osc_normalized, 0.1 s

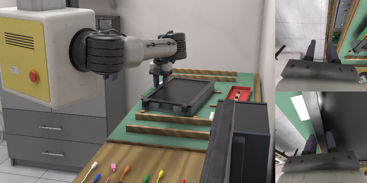R 633 38 68, 0 0 -100, 28 -96 0, 31. L 434 165 127, 0 0 -100, 29 -96 0, 33. Base. Camera -688 -1013 586, 70 64 -31, 67 -74 -2

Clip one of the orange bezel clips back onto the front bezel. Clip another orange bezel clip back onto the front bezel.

[0.000, -0.001, 0.012, 0.000, 0.000, 0.000, 0.34, -0.006, -0.013, 0.000, 0.000, 0.000, 0.000, 0.31, 0.000, 0.000, 0.000]
